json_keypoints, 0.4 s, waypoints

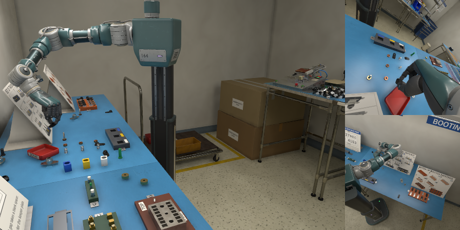R 420 -326 1024, 2 0 -100, -22 98 0, 0, tips 15 37 124, 16 59 125, 7 45 63, -10 42 57, -22 41 51. Base. Camera 1281 463 1389, -91 -27 -30, -29 96 1
{"arm": {"points": [417.6, -325.9, 1143.6, 422.1, -335.5, 1023.7, 417.7, -316.0, 1023.6], "thumb": [15.4, 37.2, 123.5], "index": [16.0, 59.3, 124.5], "middle": [6.5, 44.7, 63.0], "ring": [-10.0, 41.8, 56.5], "little": [-21.7, 41.5, 51.0]}, "base": [0.0, 0.0, 0.000]}

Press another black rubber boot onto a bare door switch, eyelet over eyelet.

{"arm": {"points": [350.5, -359.5, 1125.9, 357.5, -367.3, 1005.9, 345.8, -350.6, 1005.9], "thumb": [16.3, 45.9, 120.7], "index": [17.1, 51.2, 121.9], "middle": [6.5, 44.2, 63.3], "ring": [-10.1, 41.9, 56.5], "little": [-21.4, 41.8, 50.5]}, "base": [-0.1, -0.1, 0.000]}
